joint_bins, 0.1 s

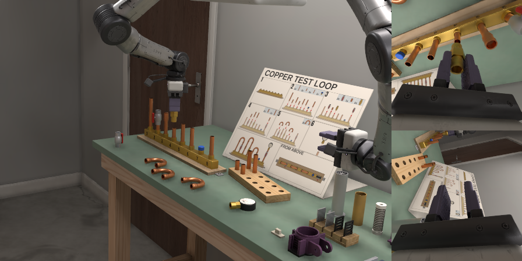R joints -30 52 -34 94 146 -67 -55, 104 -245 233, 0 100 -1, 0 1 100, 27. L joints -48 25 22 110 -145 70 139, 99 478 173, 0 0 -100, 50 86 0, 20. Torso joints 725. Base. Camera -902 -1077 586, 56 79 -26, 82 -57 5

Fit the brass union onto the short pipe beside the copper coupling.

128 128 128 128 128 128 128 72 129 128 127 127 128 128 128 0 128 128 128 128
